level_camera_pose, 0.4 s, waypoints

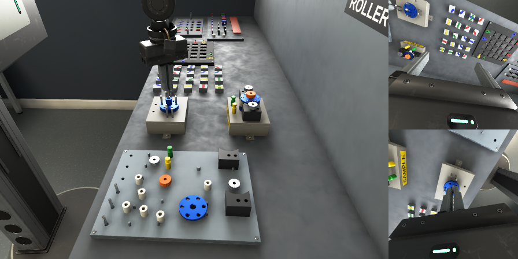R -79 320 604, 0 100 0, -87 0 -49, 5. L -13 117 876, 0 100 0, -3 0 100, 110. Base. Camera 449, -1 62 79, 100 2 0
R480580401500600500413500451005 L497529469500600500497500600110 B500500500

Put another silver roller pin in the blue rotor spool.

R482589405500600500411499455000
